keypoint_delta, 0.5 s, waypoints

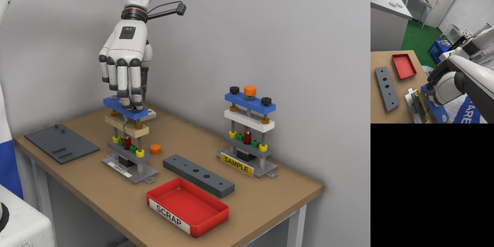R -124 430 1063, 2 100 -1, -22 0 -98, 28, tips 21 42 177, 34 91 178, 9 92 178, -14 57 94, -30 55 85. Base. Camera 651, 0 42 91, 100 1 0

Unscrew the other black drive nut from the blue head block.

R503502496525499472468499535t500506500i500495500m500495500r500500500l500500500 B500500500
